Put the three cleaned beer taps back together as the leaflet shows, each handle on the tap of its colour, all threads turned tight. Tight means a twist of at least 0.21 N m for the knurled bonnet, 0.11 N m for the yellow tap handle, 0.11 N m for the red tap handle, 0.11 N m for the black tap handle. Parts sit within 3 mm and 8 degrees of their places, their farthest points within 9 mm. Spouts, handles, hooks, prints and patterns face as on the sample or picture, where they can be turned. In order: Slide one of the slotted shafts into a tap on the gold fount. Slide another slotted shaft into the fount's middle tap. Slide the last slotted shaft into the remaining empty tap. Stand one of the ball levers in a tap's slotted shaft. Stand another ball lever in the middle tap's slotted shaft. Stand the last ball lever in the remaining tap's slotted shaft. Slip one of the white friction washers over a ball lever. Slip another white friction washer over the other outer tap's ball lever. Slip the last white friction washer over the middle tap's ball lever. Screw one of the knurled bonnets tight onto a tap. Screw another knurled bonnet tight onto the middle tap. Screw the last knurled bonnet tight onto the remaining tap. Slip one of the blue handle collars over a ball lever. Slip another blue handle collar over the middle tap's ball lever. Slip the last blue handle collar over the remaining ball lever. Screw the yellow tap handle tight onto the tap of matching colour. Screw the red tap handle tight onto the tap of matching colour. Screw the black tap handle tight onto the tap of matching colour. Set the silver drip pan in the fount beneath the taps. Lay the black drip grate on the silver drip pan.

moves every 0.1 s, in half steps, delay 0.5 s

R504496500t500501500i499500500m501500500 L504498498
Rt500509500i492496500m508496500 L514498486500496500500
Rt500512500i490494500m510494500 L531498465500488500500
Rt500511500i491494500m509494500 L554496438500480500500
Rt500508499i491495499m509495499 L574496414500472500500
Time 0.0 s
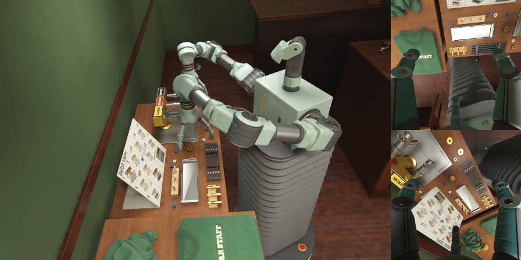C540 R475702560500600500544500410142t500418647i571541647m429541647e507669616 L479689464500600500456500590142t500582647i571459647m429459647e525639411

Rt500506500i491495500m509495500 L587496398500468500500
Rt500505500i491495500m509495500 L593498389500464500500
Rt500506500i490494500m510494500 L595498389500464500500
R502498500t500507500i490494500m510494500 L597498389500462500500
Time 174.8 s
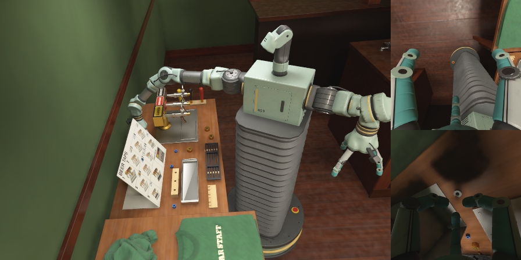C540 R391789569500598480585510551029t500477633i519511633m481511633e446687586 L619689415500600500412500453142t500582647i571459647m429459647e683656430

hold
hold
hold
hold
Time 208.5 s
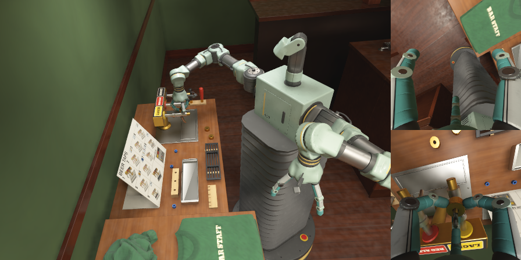C540 R457750589499600500434500425027t500477631i518512632m483511632e514679630 L567688387500600500400500503142t500582647i571459647m429459647e629656368

Rt500506497i492494495m507496497
Rt500501499i498499499m501499499
Rt500499500i501500500m499501500
Rt500497500i502501500m498501500
Rt500496500i503501500m497502500
Rt500496500i503502500m497502500
Rt500498500
Ri502501500m497502500
hold
Rt500500501i501500500
R504498500500488500500
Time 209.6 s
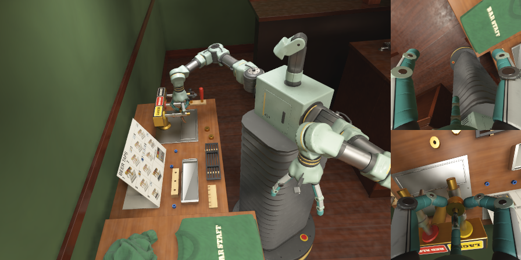C540 R457749589499600500434500425034t500473632i521513632m480512632e514679630 L567688387500600500400500503142t500582647i571459647m429459647e629656368

R504500498500458498500m499500500
R506500498500424498500
R504500498502390498500
R504498500502370500500i501500500
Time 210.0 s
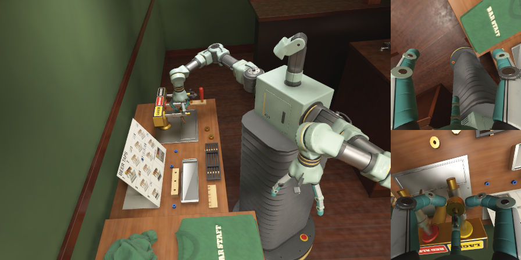C540 R457749589499600500434500425039t500472632i523514632m477514632e514679630 L567688387500600500400500503142t500582647i571459647m429459647e629656368

R502498500502360500500
R502498500500356500500
R502496500500354500500e498500502
R502496500500352500500
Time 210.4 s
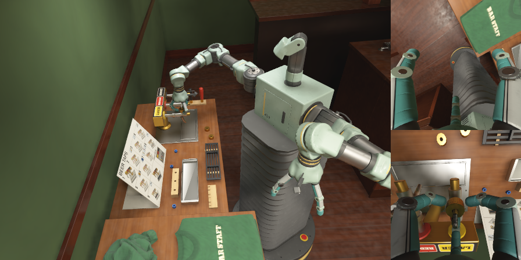C540 R457750589500600500455500411039t500472633i524514632m476514632e514679629 L567688387500600500400500503142t500582647i571459647m429459647e629656368

R504496502502352500500
R504496502502354500500
R504498500502354500500
R502498500500354500500
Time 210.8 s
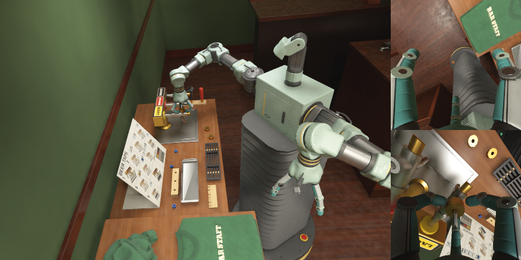C540 R457750589500600501530501405040t500472633i524514632m476514632e513678629 L567688387500600500400500503142t500582647i571459647m429459647e629656368

R502498500500352498500e496500500
R502496500502352500500
R502496500502354500500
R504496500502354500500
